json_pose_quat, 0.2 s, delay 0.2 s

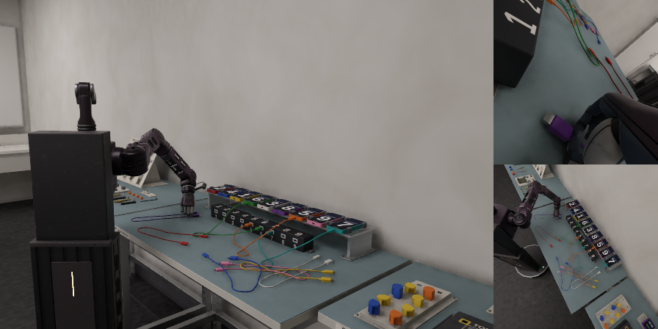R 400 -338 -2, 0 0 -100, -100 -7 0, 0, tips 15 32 89, 16 44 91, 6 37 59, -8 34 53, -17 33 48. Base. Camera -1469 -525 569, 99 -4 -17, -4 -100 1
{"arm": {"position": [0.400, -0.338, -0.002], "rotation": [0.002, -0.733, 0.680, -0.001], "gripper": 0.000, "thumb": [0.015, 0.032, 0.089], "index": [0.016, 0.044, 0.091], "middle": [0.006, 0.037, 0.059], "ring": [-0.008, 0.034, 0.053], "little": [-0.017, 0.033, 0.048]}, "base": [0.000, 0.000, 0.000]}

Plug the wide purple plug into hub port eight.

{"arm": {"position": [0.400, -0.338, 0.003], "thumb": [0.017, 0.046, 0.082], "index": [0.018, 0.032, 0.083], "middle": [0.005, 0.037, 0.055], "ring": [-0.008, 0.034, 0.050], "little": [-0.017, 0.033, 0.045]}}
